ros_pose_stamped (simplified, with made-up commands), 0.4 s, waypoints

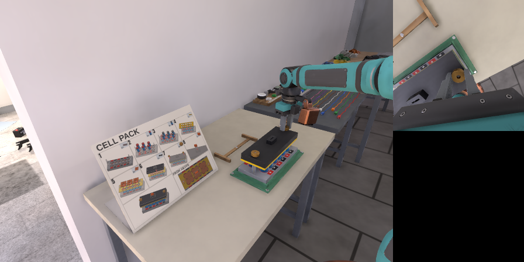R 573 -224 129, 1 0 -100, -20 -98 0, 27. Base. Camera 93 638 605, 71 -53 -46, -62 -78 -5
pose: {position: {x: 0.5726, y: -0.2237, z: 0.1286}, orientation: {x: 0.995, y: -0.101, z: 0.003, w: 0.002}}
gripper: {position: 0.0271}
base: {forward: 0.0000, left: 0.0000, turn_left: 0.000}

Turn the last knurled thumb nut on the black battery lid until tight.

pose: {position: {x: 0.5733, y: -0.2236, z: 0.1296}, orientation: {x: 0.995, y: -0.103, z: 0.003, w: 0.002}}
gripper: {position: 0.0381}
